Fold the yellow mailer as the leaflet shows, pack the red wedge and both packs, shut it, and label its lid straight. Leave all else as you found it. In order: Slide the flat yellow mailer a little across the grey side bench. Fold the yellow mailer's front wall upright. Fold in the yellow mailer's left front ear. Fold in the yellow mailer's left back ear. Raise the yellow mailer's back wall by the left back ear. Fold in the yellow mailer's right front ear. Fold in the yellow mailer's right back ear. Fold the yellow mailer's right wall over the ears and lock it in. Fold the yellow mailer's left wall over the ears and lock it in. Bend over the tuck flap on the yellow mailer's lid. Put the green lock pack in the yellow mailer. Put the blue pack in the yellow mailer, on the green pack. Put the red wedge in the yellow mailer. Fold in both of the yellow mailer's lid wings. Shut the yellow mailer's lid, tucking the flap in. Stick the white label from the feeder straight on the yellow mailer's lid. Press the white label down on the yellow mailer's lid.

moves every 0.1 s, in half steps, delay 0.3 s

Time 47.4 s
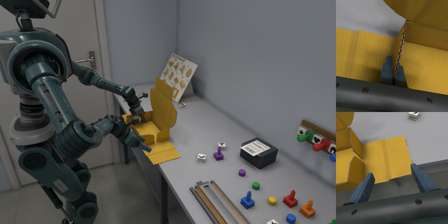C526 R474654475566568531542500409075e436588391 L465669566538591517541500409002e380607591

R524606468509498481500
R546576496506500487500
R563536518503502494500
R568498523
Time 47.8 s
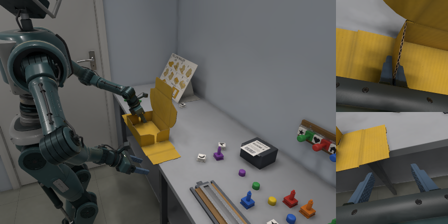C526 R473673461576555536543500410075e427589386 L465669566538591517541499409002e380607591

R555476517
R533450508498500502500
R513434504497500505500
R501426506497500506500 L497528505
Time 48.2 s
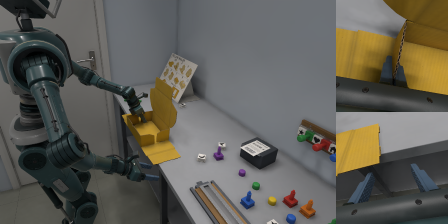C526 R485679463578550537542500409075e427598392 L465669566538591517541499409002e380607591

R498426512497500508500
R495428521498500512500
R490432530498500518500
R485438538499500524500
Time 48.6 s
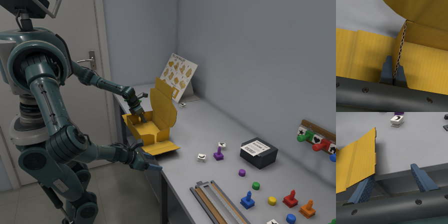C526 R487665464577553536543500409075e430590389 L465669566538591516541499409002e379607591

R482442547500500526500
R481450553496500529500
R478458558490498534500
R474466564487496538500
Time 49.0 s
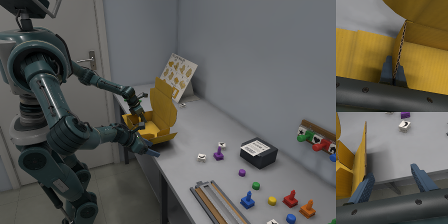C526 R484651471568564535542505410075e434581386 L465669566538591516542498409002e379607591

R473472566483496541500
R475478568477498541500
R479484565475498538500
R484492561477498527500
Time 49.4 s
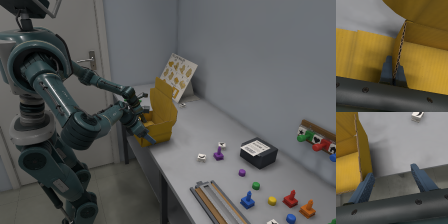C526 R479643482550581531543508410075e441581391 L465669566538591516542499409002e379607591

R491500556484500518500
R495512553489500512500
R501522552491500507500
R510532547
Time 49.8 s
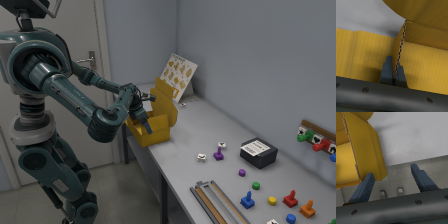C526 R474639495530594517543503410075e452586408 L465669566538591516542499409002e380607591

R520536544
R525542537
R528544530502502498500 L497528505
R527538521
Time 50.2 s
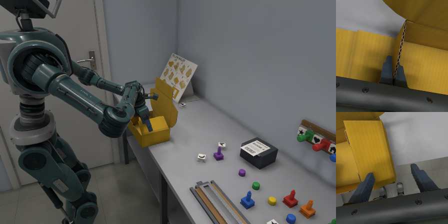C526 R475644504525596512543500410075e456590422 L465669566538591517542500409002e380607591

R522530515
R515518508500500498500
hold
R504506501
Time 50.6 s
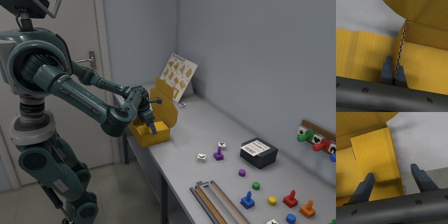C526 R479651510526596513543500410075e456594428 L465669566538591517542499409002e380607591

hold
hold
R509514509500500498497 L497528505500498502500
R515526518500498498493 L497528505500496502500
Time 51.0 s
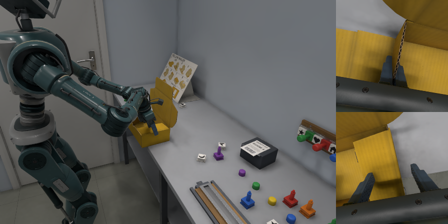C526 R480653511526596513543500410075e456594430 L465669566538591517542499409002e380607591

R514530516500498498500
R513528508500500498492
R513526504501500496500
R514526502503500494492
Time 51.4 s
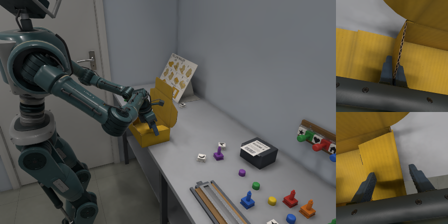C526 R482655513527595513544500410068e456595431 L465669566538591517543499410002e380607591

R512526502503500494500
R514524500503502494492
R512522500501502494500
R514520498501500494492
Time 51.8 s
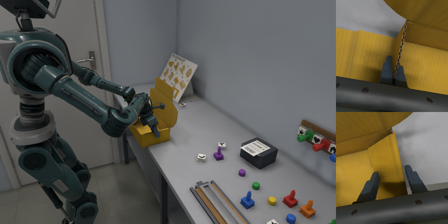C526 R484660514530594515544501410052e455597433 L465669566538591517543499410002e380607591

R514518498503500494500
R514516496503500492492
R513518492497500490500
R513516490493500491492
